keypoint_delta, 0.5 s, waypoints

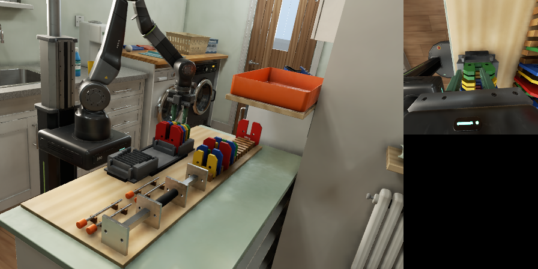R -40 439 1335, 0 100 0, 90 0 -43, 42. Base. Camera 573, 5 35 94, 99 -14 0

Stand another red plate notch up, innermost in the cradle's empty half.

R533476461474498448517501548 B500500500
